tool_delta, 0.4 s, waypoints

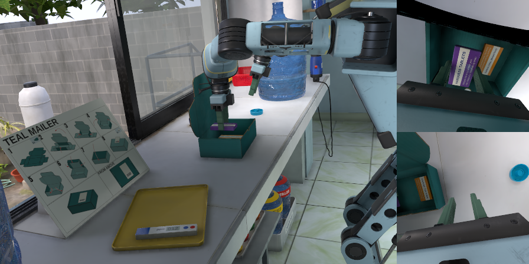R 187 362 1563, -32 94 11, 34 1 94, 34. L 45 425 1346, -1 100 -1, 36 1 93, 49. Base. Camera 524, -4 31 95, 99 11 0

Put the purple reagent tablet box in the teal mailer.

R500500500 L501499570500500500497 B500500500
